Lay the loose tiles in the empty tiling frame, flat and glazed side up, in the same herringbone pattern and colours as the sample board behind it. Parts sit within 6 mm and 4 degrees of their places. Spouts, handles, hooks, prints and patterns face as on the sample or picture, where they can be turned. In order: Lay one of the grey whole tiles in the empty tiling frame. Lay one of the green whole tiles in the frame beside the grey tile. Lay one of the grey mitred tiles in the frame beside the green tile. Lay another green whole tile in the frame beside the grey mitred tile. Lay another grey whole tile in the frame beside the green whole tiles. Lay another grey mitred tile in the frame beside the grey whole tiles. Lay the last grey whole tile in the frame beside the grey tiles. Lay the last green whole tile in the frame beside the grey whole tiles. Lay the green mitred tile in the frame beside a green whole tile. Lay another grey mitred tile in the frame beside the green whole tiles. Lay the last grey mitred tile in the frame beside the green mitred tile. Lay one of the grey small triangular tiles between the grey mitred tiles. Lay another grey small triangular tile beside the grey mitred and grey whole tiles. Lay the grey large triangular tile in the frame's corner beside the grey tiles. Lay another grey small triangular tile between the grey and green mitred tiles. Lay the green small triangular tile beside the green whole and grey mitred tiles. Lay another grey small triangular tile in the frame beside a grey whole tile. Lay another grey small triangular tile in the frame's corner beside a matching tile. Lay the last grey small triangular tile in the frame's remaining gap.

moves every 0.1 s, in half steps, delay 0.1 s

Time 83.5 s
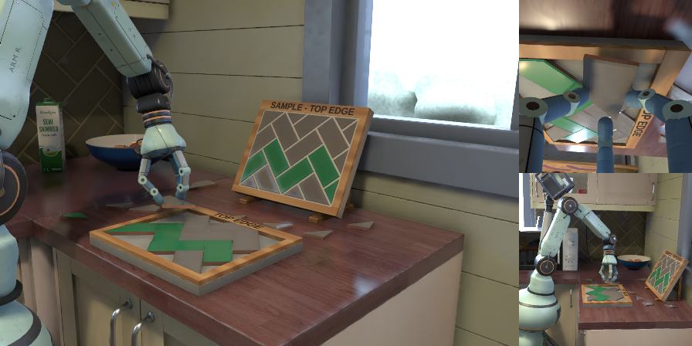C513 R452566499521594473595487530037t500471647i524519646m482510643e409453453

R468502381498566503500
R473504398497558501500
R478508421497546501500
R486514451499528502500
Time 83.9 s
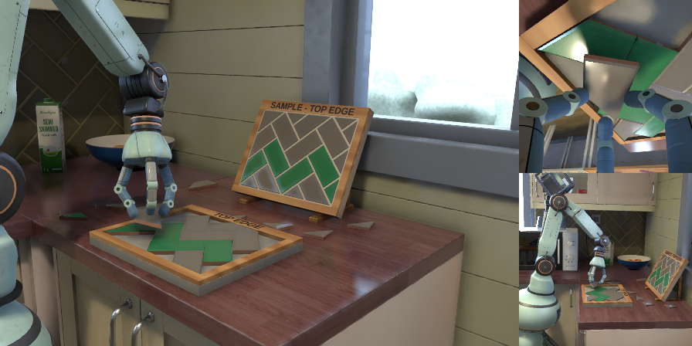C513 R445567473505594467598488483037t500471647i524519646m482510643e404450441

R495514476499514502500
hold
R500502500498502499500
hold
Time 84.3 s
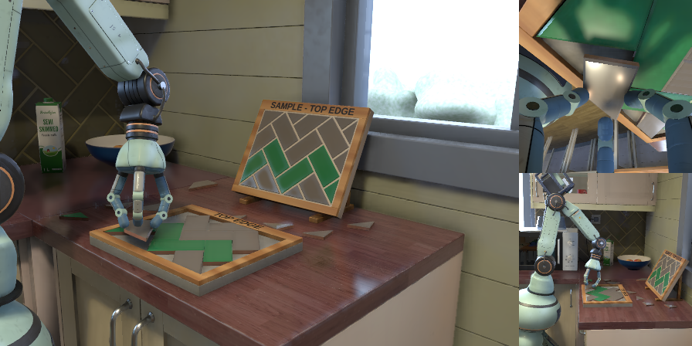C513 R443569467500594466595489470037t500471647i524519646m482510643e403449439

R500500500500500500500
R500502500
R497506501502498501500
R497510501
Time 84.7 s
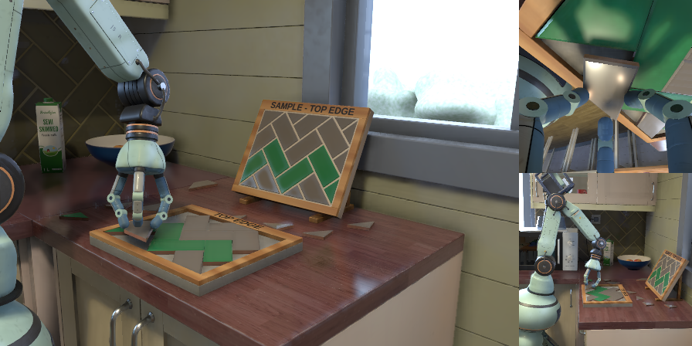C513 R443569467500594466595489469037t500471647i524519646m482510643e403449439

R498512499499498502500
R500512500
R502512501
R500510500
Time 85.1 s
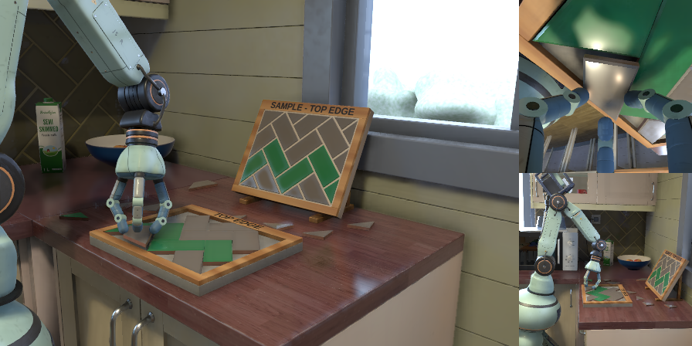C513 R443572467500594465595489471037t500471647i524519646m482510643e404450441

R500506500501502498500
hold
R500500500502502501500
hold
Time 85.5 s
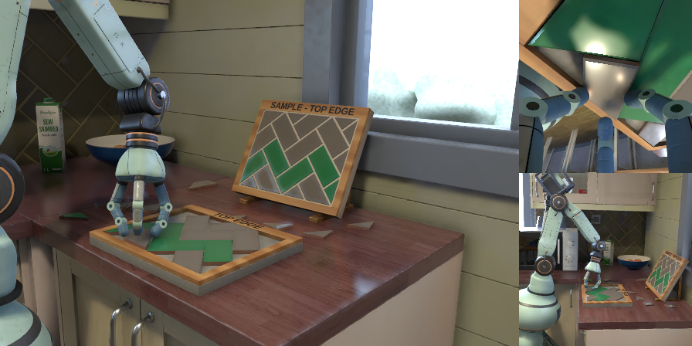C513 R443573467500594466595489470037t500471647i524519646m482510643e405450442

hold
R500498500i493492497
R500496500t500503498i498495498m496503501
R500492500t500495500i505499500m488507503
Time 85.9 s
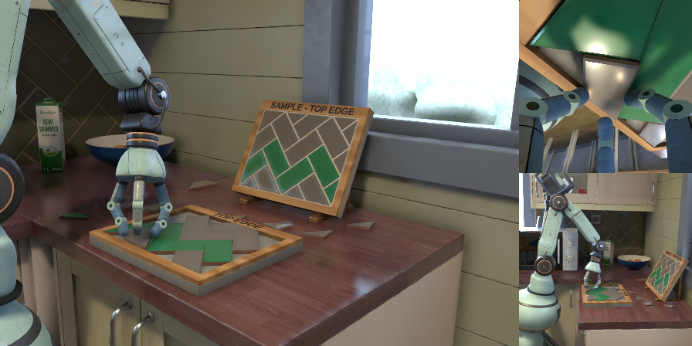C513 R443573467499594466595490469037t500471647i523519646m482510643e405450442

R500490500t500489500i511502500m483510503
R500490500t500488500i512503500
R500488500t500492500i509503501
R500478500t500497500i504501500
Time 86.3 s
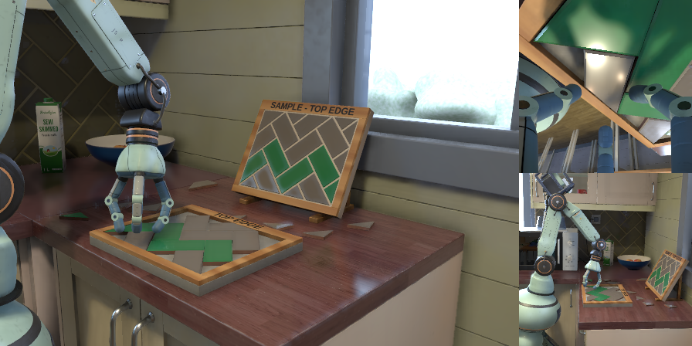C513 R443571467499594466595490469062t500460647i533520646m467519646e404450441

R500470500
R501476498
R500486500
R500494500
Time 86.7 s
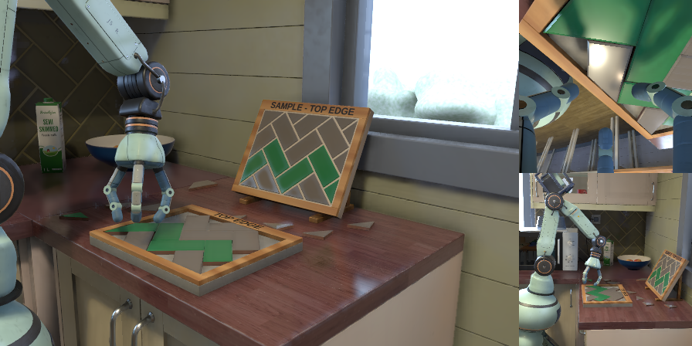C513 R443566466499594466595490469066t500459647i536520646m465520646e401449437

R500498500
hold
hold
R509498509498500499500t500512500i490494500m510494500
R519494520497498498500
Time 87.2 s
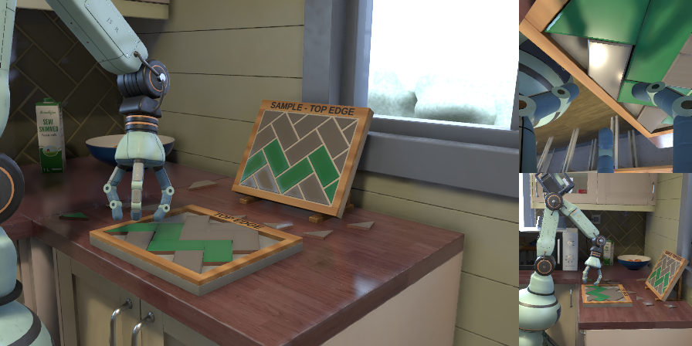C513 R443565467499594466595490469066t500459647i535520646m465520646e401449437

R538496539497496498500t500512500i490494500m510494500
R558498560495494497500t500511500i490494500m510494500
R573500575493494496500t500503499i497499499m503498499
R580500586494492494500t500506498i493496498m507496497
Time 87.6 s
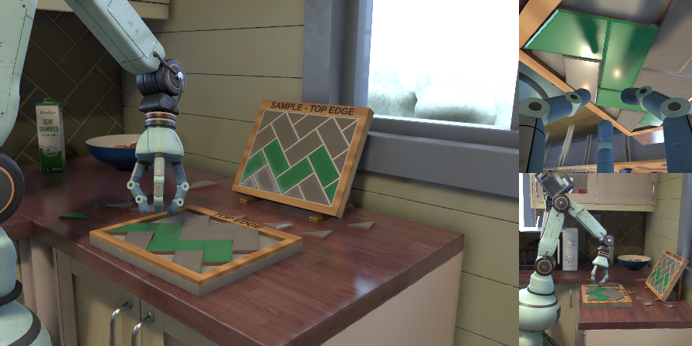C513 R452564477502593463595487473036t500475647i523513646m477513647e407451444

R583500590495490493500t500501500i499500500m501500500
R586500592495490493500t500504499i496498499m504498499
R585502589492492493500t500506499i493496498m507496498
R583506585492492493500t500499500i500500501m499500500
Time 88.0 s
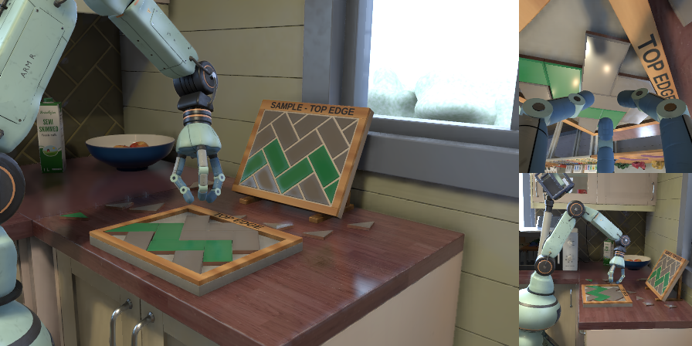C513 R470564496508591459596482479029t500478646i520512645m481511645e419459461

R574520576495492493500t500502500i497498500m502499500
R559532563497492494500t500498501i502501501m498501501
R536534538t500503499i497498498m503498499
R517530519t500498501i502501501m497502501
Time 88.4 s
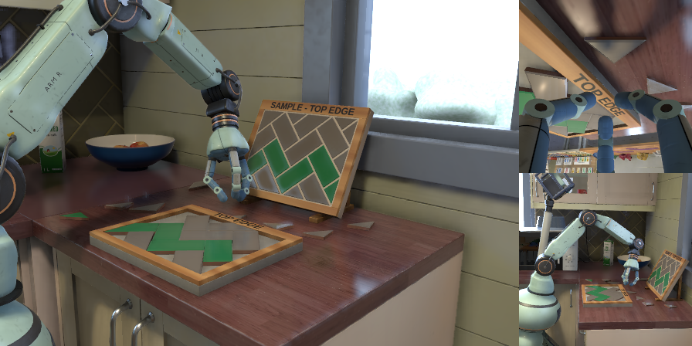C513 R485569511514588455596478485025t500479646i517510645m483510645e430472475

R507516504t500501500i498499500m501499500
Rt500504499i494497498m505497498
Ri493496497m507496497
Rt500498501i503501501m497502501
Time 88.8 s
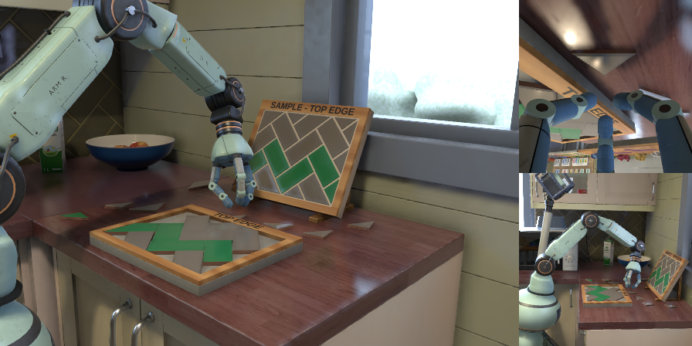C513 R486572512514588456596477485019t500482645i514508644m485509644e432475478

R498502499i506503503m495503503
R497512501498500499500
R496524500
R497534501
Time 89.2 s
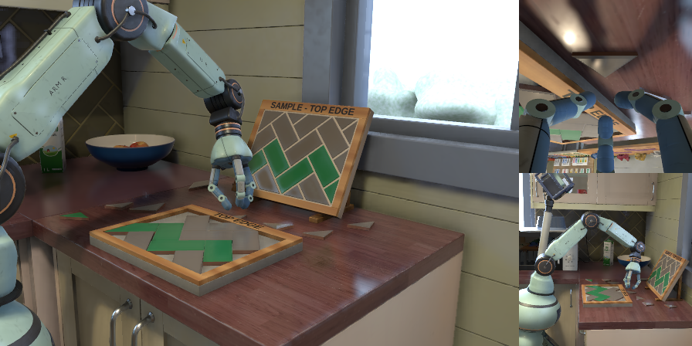C513 R486574512515588455596477486026t500479646i518510646m482510646e432475479

R498534499
R500526500
R500516500
R500508504
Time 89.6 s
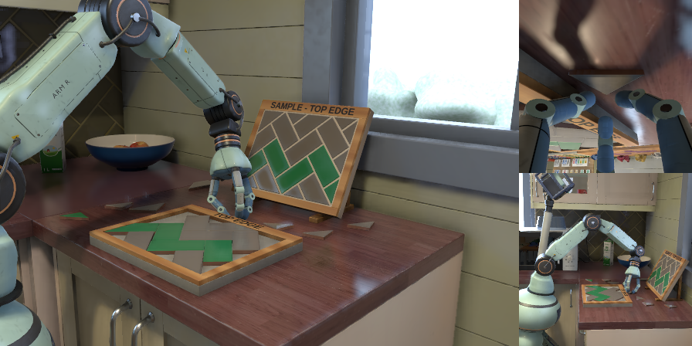C513 R485580512515588455596477486027t500479646i518510647m482511646e433478481

R499502511
R498500520
R498500529
R498500533
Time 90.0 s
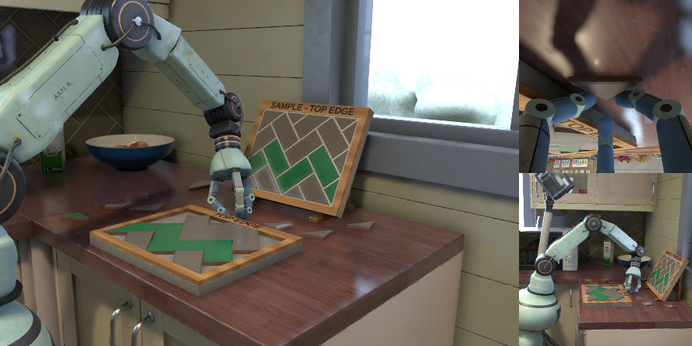C513 R485581515515588455596477485027t500479646i518510647m482511646e433479482

R498500533
R498500533
R497500530
R498500524
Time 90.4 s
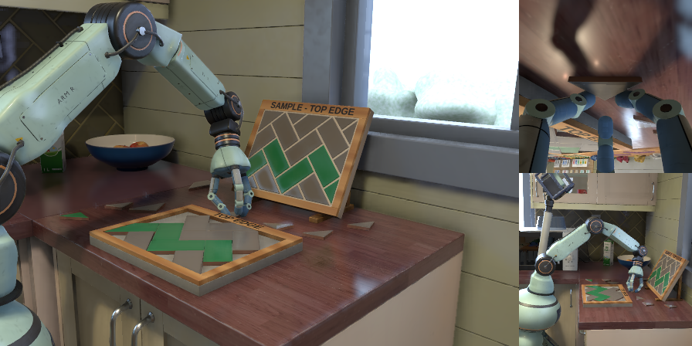C513 R484581523515588455596477486027t500479646i518511647m482511646e434483486

R498500515
R499500506
hold
hold
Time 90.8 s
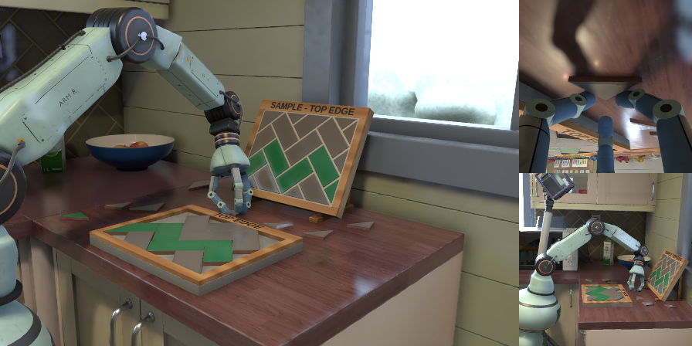C513 R484581525515588455596477486027t500478646i518511647m482511646e434485488

R501498498t500494500i505503500m495503500
R500492496t500482500i516509500m484509500
R498484499501498498500t500482500i516510500m484509500
R493478508500494500500t500487500
R480474528502476501500
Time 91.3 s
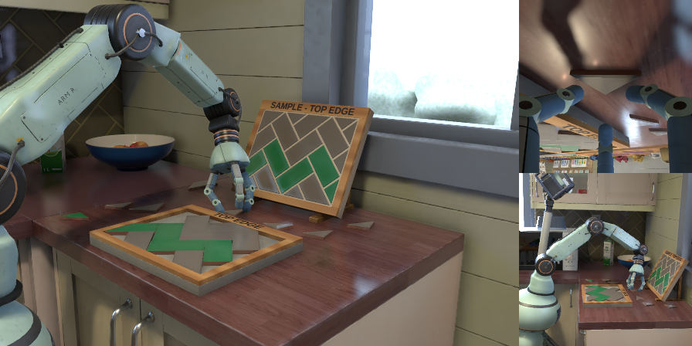C513 R484578525516588455596476487058t500462647i532518647m468518647e433484487

R466476548503458502500
R452484565503442504500i501500500m499501500
R447494574503434504500
R450498582503432504500
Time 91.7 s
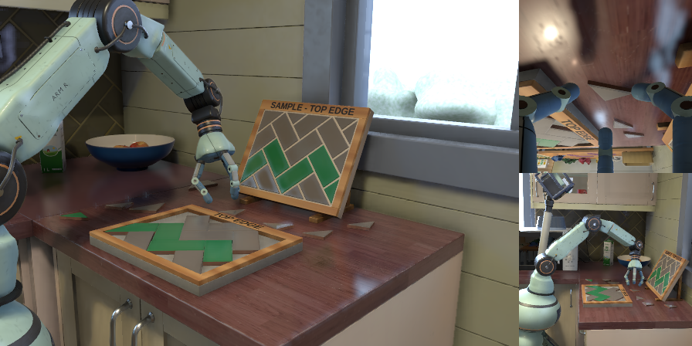C513 R476574536527589464596478519065t500459647i535521647m465520647e427480487

R450500585502430505500
R458502584502430505500
R462500584502430505500
R468500585502430505500
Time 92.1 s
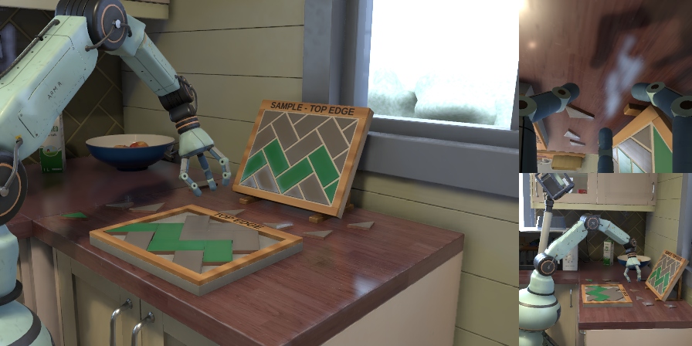C513 R466574555538591483574481564065t500459647i535520647m465520647e419479490

R472500590501430507500
R480500589499430506500
R485500592500430504500
R489498593500430504500
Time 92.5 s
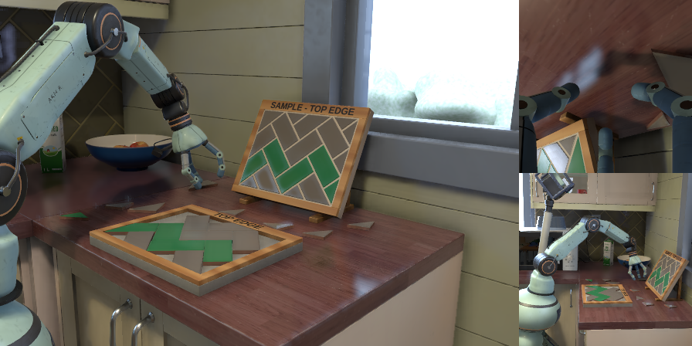C513 R460574575538593502532484593065t500459647i535520647m465520647e416482494

R493500595497430505500
R498500586498438503500
R500502573498448503500
R499502550499462502500
